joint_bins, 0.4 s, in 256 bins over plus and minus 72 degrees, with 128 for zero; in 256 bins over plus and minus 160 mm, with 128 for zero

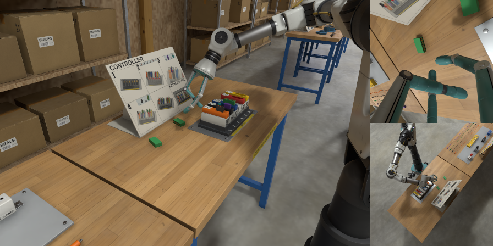R joints 52 89 -75 100 -63 42 -12, 496 -364 978, 38 45 -81, -91 2 -42, 44, tips 0 53 154, 13 7 199, -14 10 201. Torso joints 454. Base. Camera 288 504 1398, 20 -86 -48, -97 -24 2

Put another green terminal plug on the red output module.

130 121 115 124 151 112 63 65 128 128 128 128 128 128 128 128 128 128 128 128 128
